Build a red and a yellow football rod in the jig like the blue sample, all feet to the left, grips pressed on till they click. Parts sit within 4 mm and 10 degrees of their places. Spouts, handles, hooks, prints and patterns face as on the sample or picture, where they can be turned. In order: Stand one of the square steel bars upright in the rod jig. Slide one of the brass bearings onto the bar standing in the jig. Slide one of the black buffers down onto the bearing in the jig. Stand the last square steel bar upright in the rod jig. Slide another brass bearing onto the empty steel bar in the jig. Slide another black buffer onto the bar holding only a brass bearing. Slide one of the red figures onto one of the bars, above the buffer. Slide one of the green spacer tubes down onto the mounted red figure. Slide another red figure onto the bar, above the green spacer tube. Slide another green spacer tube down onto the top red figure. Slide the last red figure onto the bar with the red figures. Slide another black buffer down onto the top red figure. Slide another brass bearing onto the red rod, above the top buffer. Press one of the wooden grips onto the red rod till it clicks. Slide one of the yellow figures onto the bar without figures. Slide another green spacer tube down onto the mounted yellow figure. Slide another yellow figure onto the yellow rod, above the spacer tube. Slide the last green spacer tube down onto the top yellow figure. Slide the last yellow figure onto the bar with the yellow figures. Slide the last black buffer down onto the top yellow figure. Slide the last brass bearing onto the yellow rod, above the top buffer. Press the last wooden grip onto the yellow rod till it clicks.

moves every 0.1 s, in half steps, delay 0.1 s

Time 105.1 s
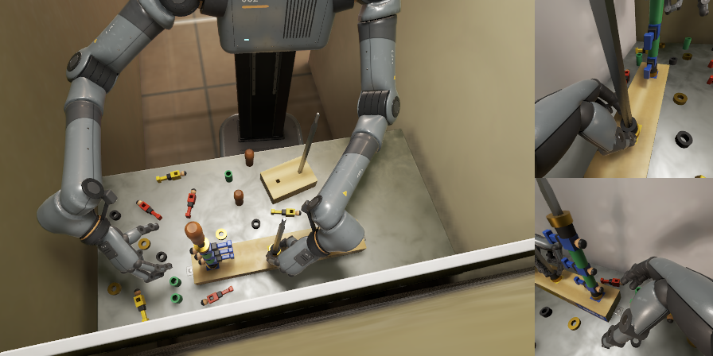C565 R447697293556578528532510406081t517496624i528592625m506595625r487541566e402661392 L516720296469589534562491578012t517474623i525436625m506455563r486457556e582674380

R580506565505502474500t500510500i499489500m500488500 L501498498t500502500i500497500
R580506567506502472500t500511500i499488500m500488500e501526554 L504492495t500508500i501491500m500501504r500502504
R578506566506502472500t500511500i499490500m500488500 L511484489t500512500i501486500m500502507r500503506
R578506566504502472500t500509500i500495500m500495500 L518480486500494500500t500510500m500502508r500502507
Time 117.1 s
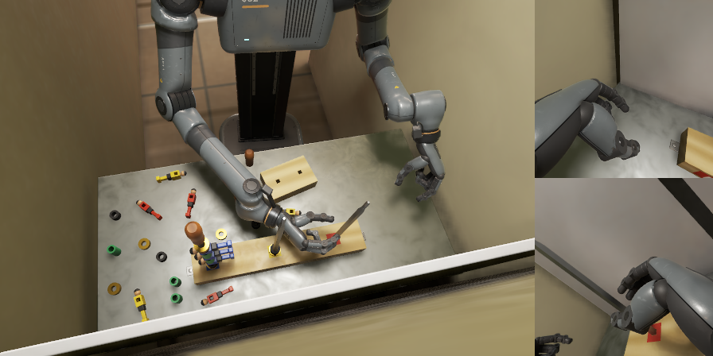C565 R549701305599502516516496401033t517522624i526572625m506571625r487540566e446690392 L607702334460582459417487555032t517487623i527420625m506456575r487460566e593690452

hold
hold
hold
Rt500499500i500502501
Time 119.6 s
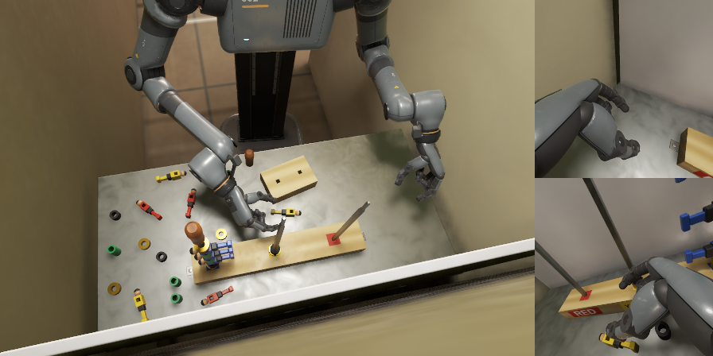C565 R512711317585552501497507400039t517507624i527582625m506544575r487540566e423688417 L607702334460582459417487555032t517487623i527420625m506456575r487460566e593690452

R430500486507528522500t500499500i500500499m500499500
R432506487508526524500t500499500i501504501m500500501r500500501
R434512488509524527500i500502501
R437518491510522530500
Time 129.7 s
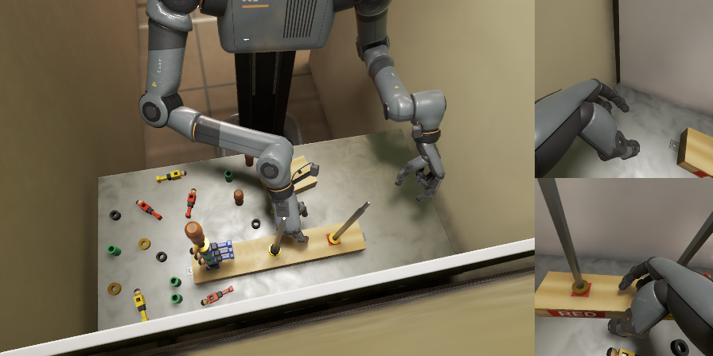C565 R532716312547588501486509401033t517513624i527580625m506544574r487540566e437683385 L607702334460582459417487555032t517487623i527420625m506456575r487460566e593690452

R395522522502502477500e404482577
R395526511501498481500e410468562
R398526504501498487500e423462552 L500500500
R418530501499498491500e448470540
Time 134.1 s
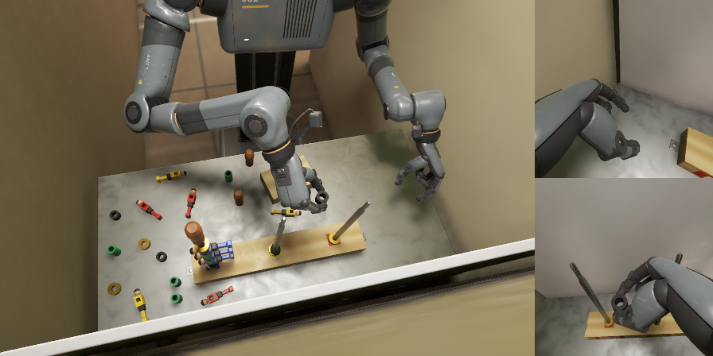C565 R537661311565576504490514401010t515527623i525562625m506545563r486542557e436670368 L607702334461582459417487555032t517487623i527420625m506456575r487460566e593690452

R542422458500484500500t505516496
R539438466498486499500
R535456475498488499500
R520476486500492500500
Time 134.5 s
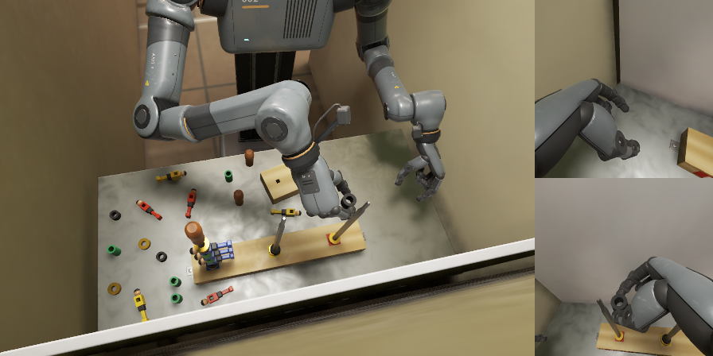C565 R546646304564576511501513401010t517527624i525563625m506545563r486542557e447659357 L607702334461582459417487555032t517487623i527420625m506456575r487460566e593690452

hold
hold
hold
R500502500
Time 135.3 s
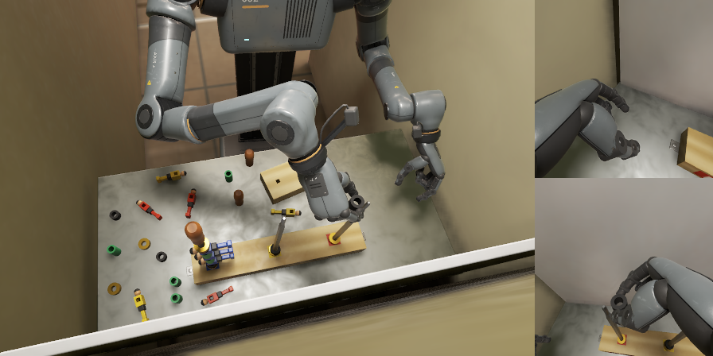C565 R548644303563576513503514401010t517527624i525563625m506545563r486542557e449657355 L607702334461582459417487555032t517487623i527420625m506456575r487460566e593690452

hold
R526502505
R550502510t502516496
R543504510
R522504504
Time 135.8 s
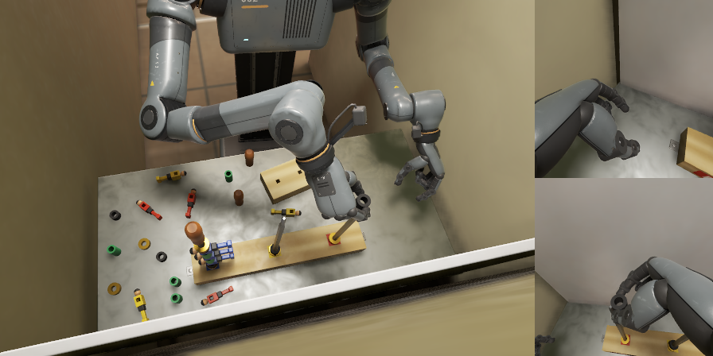C565 R553645304563576513503514401010t517527624i525563625m506545563r486542557e453656354 L606702334461582459417487555032t517487623i527420625m506456575r487460566e593690452

R506510500
R498518499e492504503
R497530501
R500540500
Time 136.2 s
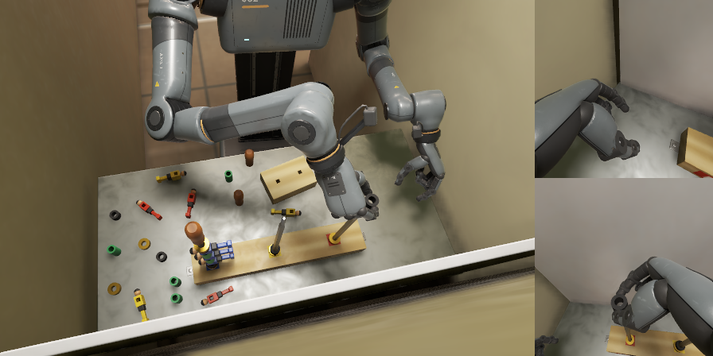C565 R556647304563576513503514401010t516527624i525562625m506545563r486542557e454657355 L607702334461582459417487555032t517487623i527420625m506456575r487460566e593690452

R502556501
R500576500
R498590499
R499598502
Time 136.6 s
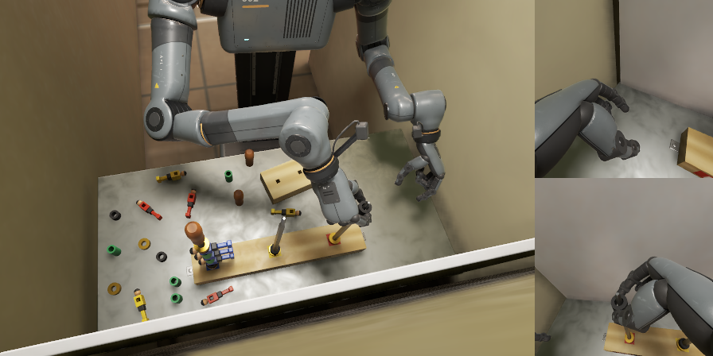C565 R556659304563576513503514401010t516527624i525562625m506545563r486542557e452662358 L607702334460582459417487555032t517487623i527420625m506456575r487460566e593690452

R499600502e484536530
R500602500e487532529
R498602499e491532531
R500602500e497532531
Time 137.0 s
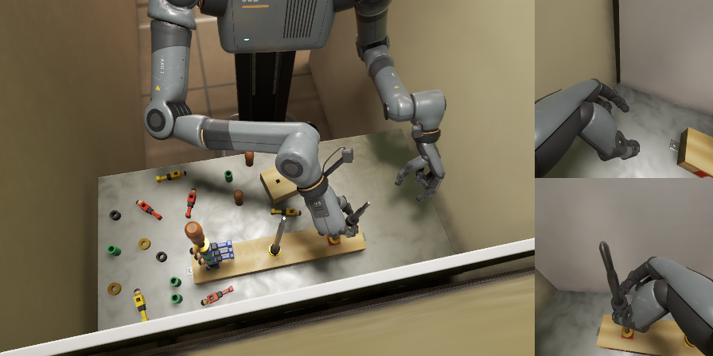C565 R556681304563576513503514401010t516527624i525563625m506545563r486542557e449670365 L607702334461582459417487555032t517487623i527420625m506456575r487460566e593690452

R500602500e499530530
R500600500e502526529
R500600500e506526528
R499596502e510524525
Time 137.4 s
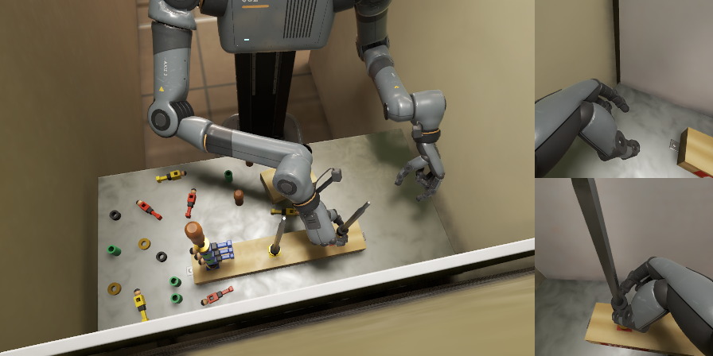C565 R556703304563576513503514401010t516527624i525562625m506545563r486542557e449676371 L607702334461582459417487555032t517487623i527420625m506456575r487460566e593690452

R499570502e508516518
R500540500
R500516500
hold
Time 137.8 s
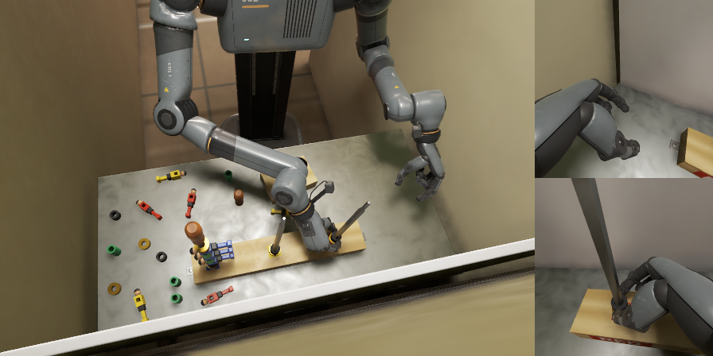C565 R556718304563576513503514401010t516527624i525563625m506545563r486542557e451680375 L607702334461582459417487555032t517487623i527420625m506456575r487460566e593690452

hold
R500500500
hold
R498498499
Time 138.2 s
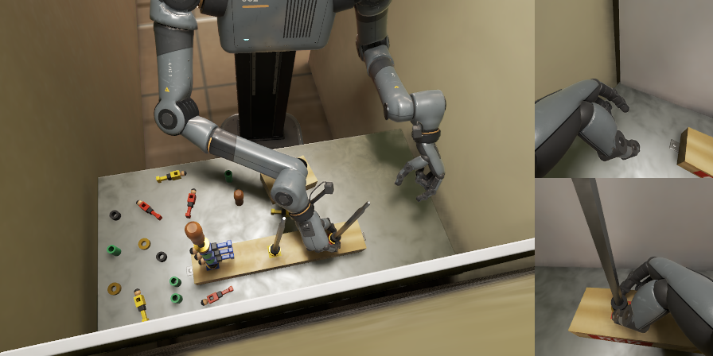C565 R556719304563576512503514401010t516527624i525562625m506545563r486542557e451680375 L607702334461582459417487555032t517487623i527420625m506456575r487460566e593690452

hold
R500498500
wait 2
R500500500t502508498i499492497
R500502500t499500500i500499500
Rt500499500i500501500
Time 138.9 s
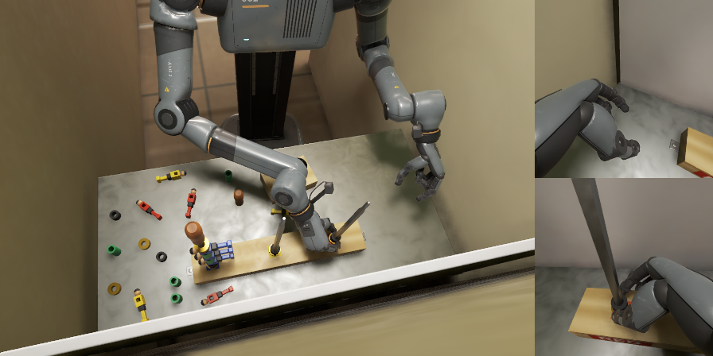C565 R556719304563576512503514401011t516527624i525563625m506545563r486542557e451680375 L607702334461582459417487555032t517487623i527420625m506456575r487460566e593690452

Rt500499500i500502500
Rt500498500i500502500
R496496500t500498500i500502500
R488488498t501492500i501509500m500499504r500499504
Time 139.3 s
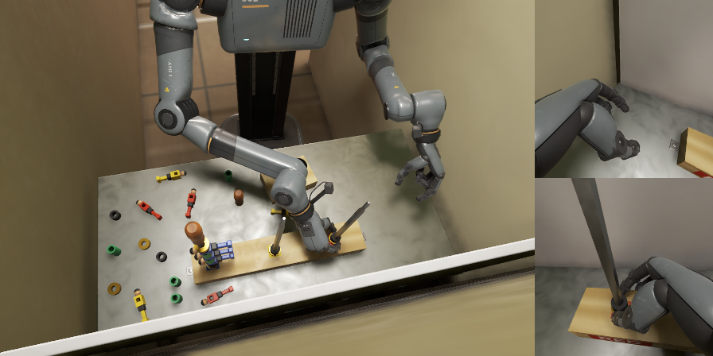C565 R556719304563576512503514401014t516524624i525565625m506545563r486542557e451680375 L607702334461582459417487555032t517487623i527420625m506456575r487460566e593690452

R482478495i501510500m500498507r500498506
R481454493m500499508r500498508
R486428491502498501500m500500506
R492408488504498500500m500501505r500500504e485468466
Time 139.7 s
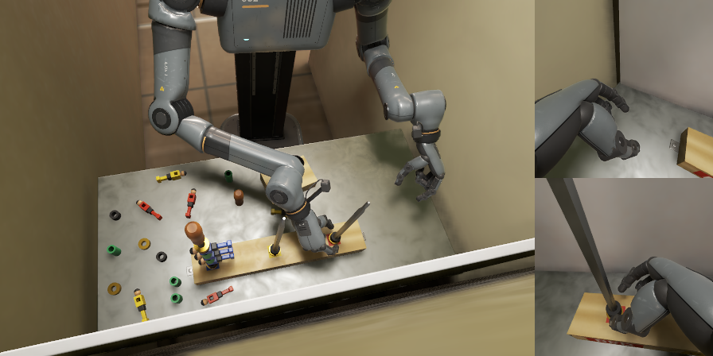C565 R553711303564576512503514401025t517517624i526575625m506543571r487540563e448679374 L607702334461582459417487555032t517487623i527420625m506456575r487460566e593690452

R495400485m500500503e489464462
R495396485502500501500m500500502e495462464
R492394486502502501500r500500501e498462467
R489394485
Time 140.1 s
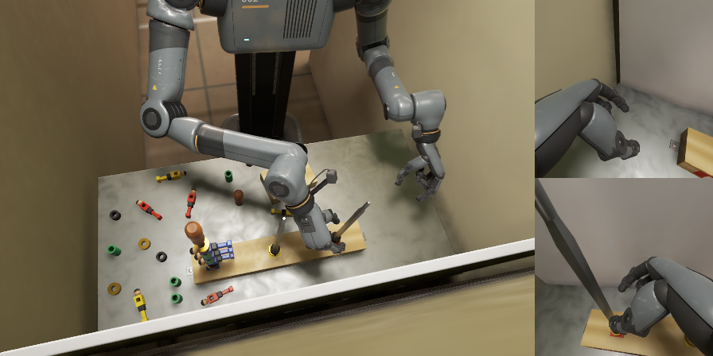C565 R551690300563576514503516401026t517517624i526575625m506544574r487540566e445672367 L607702334461582459417487555032t517487623i527420625m506456575r487460566e593690452

R487398484503500499500
R484398481503500499500
R480398480502500501500
R474400479502502501500
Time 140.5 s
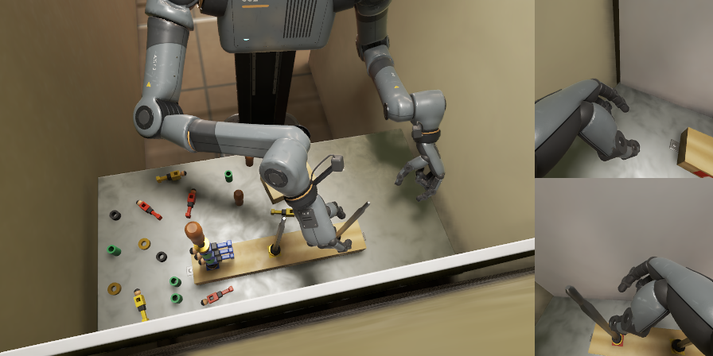C565 R548667296564575515503517401026t517517624i526576625m506544575r487540567e445664360 L607702334461582459417487555032t517487623i527420625m506456575r487460566e593690452

R468402477503502499500e494450472
R458408475503502499500
R447416471503502499500
R433430468503502497500
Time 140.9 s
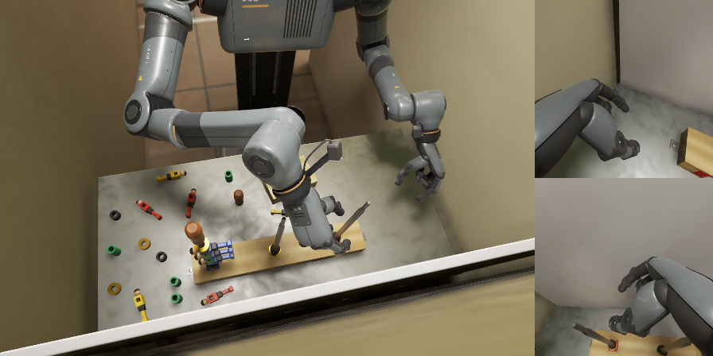C565 R540647291564575515501519402026t517517624i526576625m506544575r487540567e444654355 L607702334460582459417487555032t517487623i527420625m506456575r487460566e593690452

R419444465503502497500
R409466463503502497500
R405486464
R402508465503500497500
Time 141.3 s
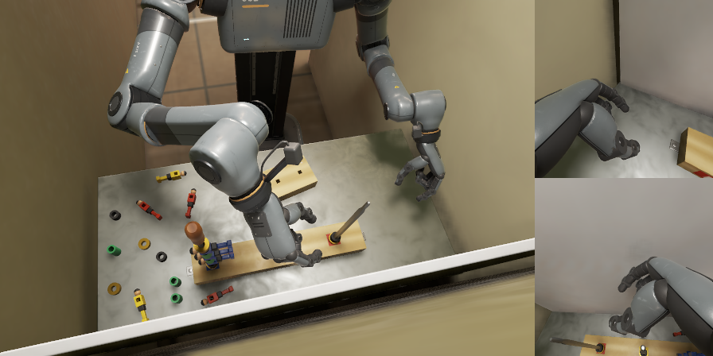C565 R523636284566573516500521402026t517517624i526576625m506544575r487540567e438648354 L607702334460582459417487555032t517487623i527420625m506456575r487460566e593690452

R404524466
R408540467503500499500
R414552472501500498500
R420564474501500498500
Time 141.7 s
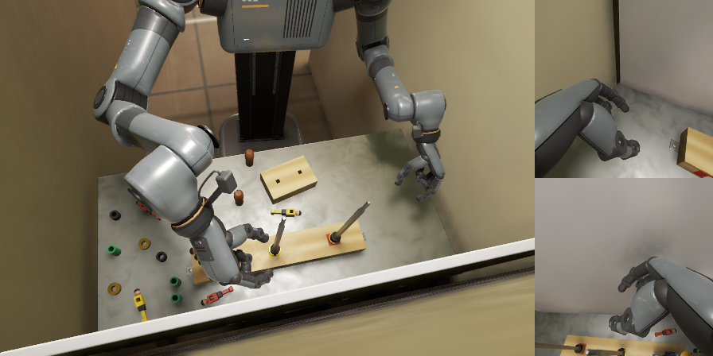C565 R503642276567572517501522403026t517517624i526576625m506544575r487540567e429650358 L607702334460582459417487555032t517487623i527420625m506456575r487460566e593690452

R426570476503500499500
R434578477503498499500
R441584480502496501500
R447590482501496503500
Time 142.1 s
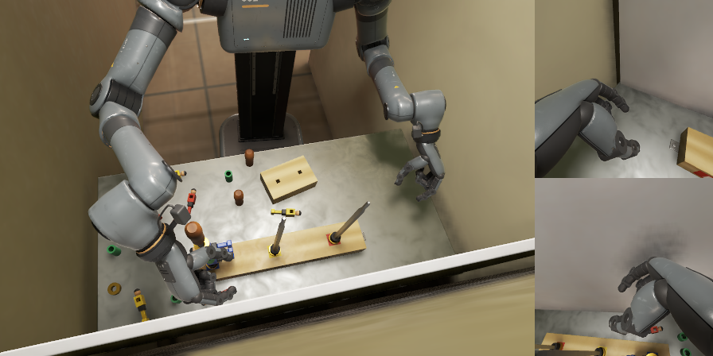C565 R487658271568571519502524403026t517517624i526576625m506544575r487540567e424655364 L607702334461582459417487555032t517487623i527420625m506456575r487460566e593690452

R454592485501496503500
R460596487502496501500
R466598489502494501500
R470600489501494503500
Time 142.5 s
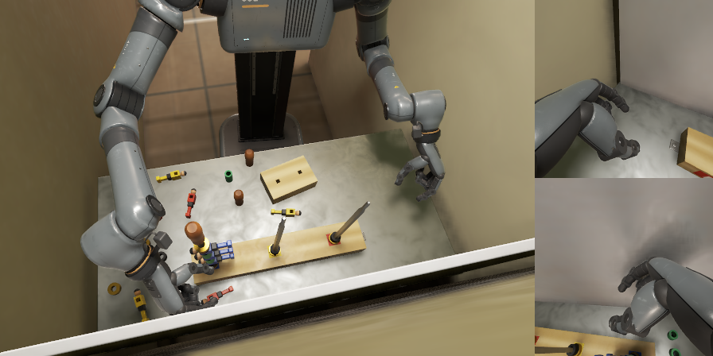C565 R477678268567571522506525403026t517517624i526576625m506544575r487540567e423659367 L607702334461582459417487555032t517487623i527420625m506456575r487460566e593690452

R474602490500494504500
R478602491501494503500
R481602493501494503500
R483602494500494504500
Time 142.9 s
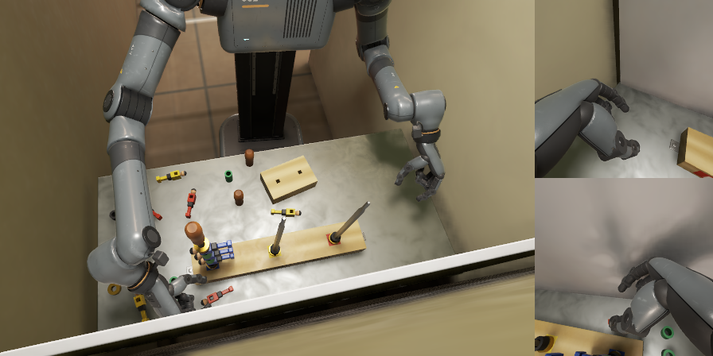C565 R472701265564572526510526404026t517517624i526576625m506544575r487540567e427662366 L607702334461582459417487555032t517487623i527420625m506456575r487460566e593690452

R487600495499494504500
R491586496499496502500
R495566496501498503500
R499536497501498503500
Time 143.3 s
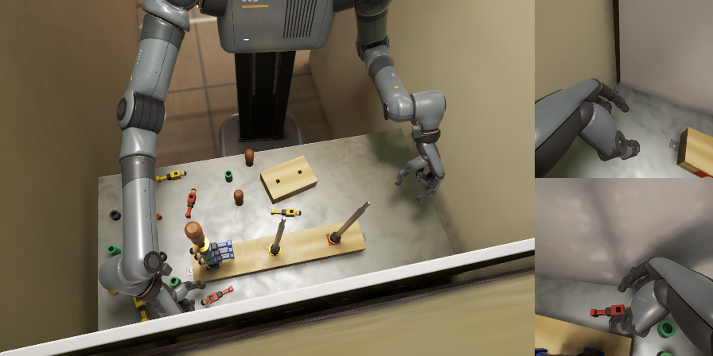C565 R469721264562573529514527405026t517517624i526576625m506544575r487540567e436662362 L607702334461582459417487555032t517487623i527420625m506456575r487460566e593690452

hold
hold
hold
hold
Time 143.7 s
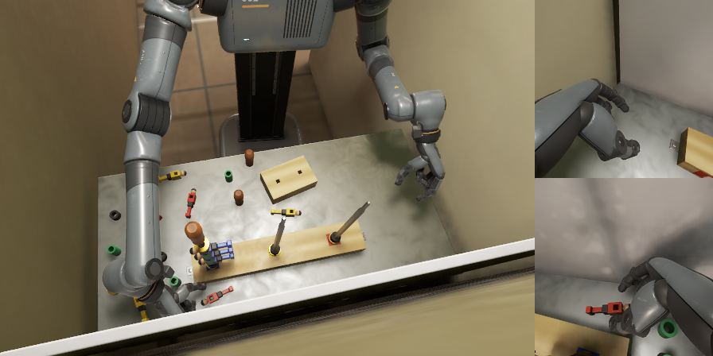C565 R470724264561573530514527405026t517517624i526576625m506544575r487540567e440660360 L607702334461582459417487555032t517487623i527420625m506456575r487460566e593690452

hold
R507516503500502500500t500505500i500495500
R515530506
R515536506500502500500t500505500i500495500
R510530502t500505500i500495500
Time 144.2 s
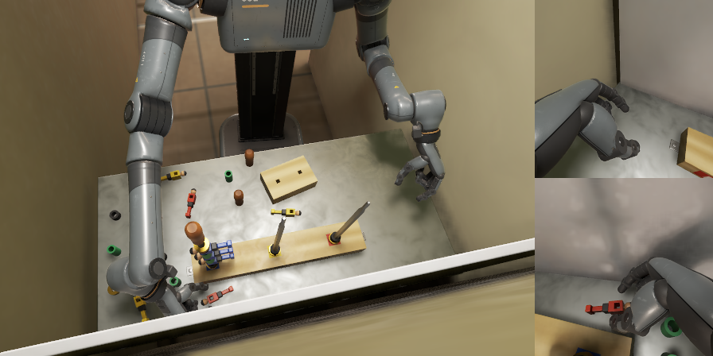C565 R471727265562573529513527405022t517520624i526572625m506544575r487540567e441661360 L607702334461582459417487555032t517487623i527420625m506456575r487460566e593690452

R506522500500502500500t500504500i500495500
R503514499t500504500i500495500
R500508500t500505500i500495500
Rt500505500i500495500
